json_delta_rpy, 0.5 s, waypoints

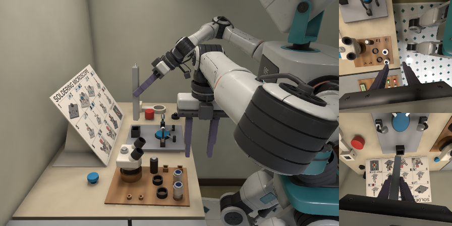R 589 -135 204, 70 12 -71, -3 99 14, 28. L 330 180 166, 0 0 -100, -98 -18 0, 50. Base. Camera 344 713 535, 12 -89 -43, -99 -15 3

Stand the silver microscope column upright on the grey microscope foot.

{"right": {"position": {"x": -3.6, "y": 28.7, "z": -23.8}, "rotation": {"roll": -7.8, "pitch": -1.1, "yaw": 7.9}, "grip": 0.00}, "left": {"position": {"x": -0.2, "y": 0.1, "z": 0.0}}, "base": {"forward": 0.2, "left": -0.1, "turn_left": 0.0}}
